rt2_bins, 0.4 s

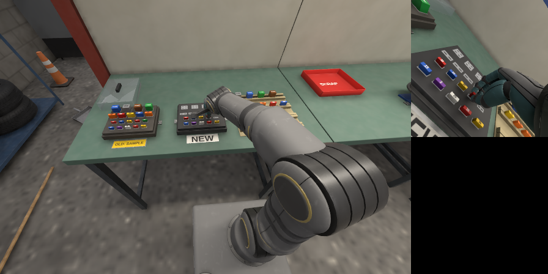R 489 100 55, 12 0 -99, 99 6 12, 0, tips 12 33 104, 20 46 105, 5 45 105. Base. Camera 14 152 505, 62 -5 -78, -8 -100 0

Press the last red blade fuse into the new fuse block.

0 126 127 118 128 128 128 255 132 147 112 126 118 122 127 117 120 128 128 128
